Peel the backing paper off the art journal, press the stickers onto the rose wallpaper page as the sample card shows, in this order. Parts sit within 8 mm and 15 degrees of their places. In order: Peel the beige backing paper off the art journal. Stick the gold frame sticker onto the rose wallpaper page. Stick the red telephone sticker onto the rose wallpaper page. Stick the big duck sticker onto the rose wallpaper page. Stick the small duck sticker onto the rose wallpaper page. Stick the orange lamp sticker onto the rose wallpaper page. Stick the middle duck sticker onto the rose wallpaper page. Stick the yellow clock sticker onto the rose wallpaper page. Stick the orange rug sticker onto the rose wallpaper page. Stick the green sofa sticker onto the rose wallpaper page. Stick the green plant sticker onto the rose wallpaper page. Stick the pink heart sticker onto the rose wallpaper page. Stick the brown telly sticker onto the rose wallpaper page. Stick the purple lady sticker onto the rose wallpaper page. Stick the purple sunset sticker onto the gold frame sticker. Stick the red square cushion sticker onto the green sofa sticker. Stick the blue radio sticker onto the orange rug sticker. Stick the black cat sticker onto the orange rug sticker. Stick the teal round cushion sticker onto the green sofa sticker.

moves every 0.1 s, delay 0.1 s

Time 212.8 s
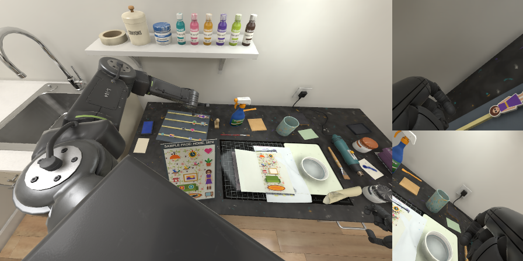C555 R623616250507595529524470592022t514515590i514563592m506537562r492534555l482533550e584582149 L496643388500600500505500400022t513485591i514436591m505463562r492466556l482467550e439557338 E531554

hold
hold
hold
hold
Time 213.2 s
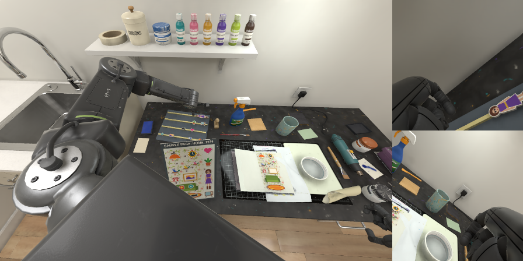C555 R623616250508596529524470592022t514515590i514563592m506537562r492534555l482533550e585582148 L496644388500600500505500400022t513485591i514436591m505463562r492466556l482467550e440557337 E531554

L500500498
L499505499
L499512499
L498524499
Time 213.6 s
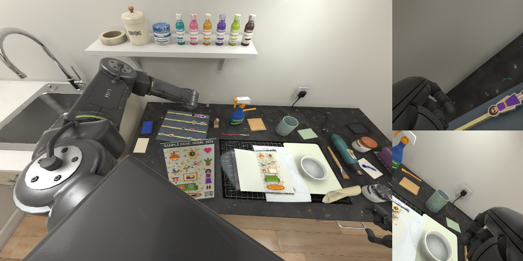C555 R623616251508595529524470592022t514515590i514563592m506537562r492534555l482533550e585582149 L496645388500600500505500400022t513485591i514436591m505463562r492466556l482467550e440558337 E531554

L498534499
L498542498
L498545498e518527498
L498543497501499500500e518526497
